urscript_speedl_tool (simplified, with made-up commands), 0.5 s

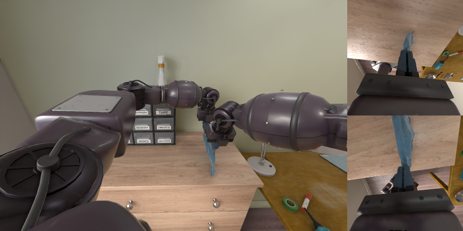R 172 318 430, 0 93 37, 100 -1 2, 2. L 169 324 580, 0 100 2, 100 0 0, 2. Camera 498, 0 40 92, 100 0 0

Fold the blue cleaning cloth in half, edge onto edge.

right: speedl(in_tool([-0.037, -0.117, 0.099, 0.00, 0.00, 0.00]), a=5)
right: rq_move(255)
left: speedl(in_tool([-0.001, -0.117, 0.100, 0.00, 0.00, 0.00]), a=5)
left: rq_move(255)
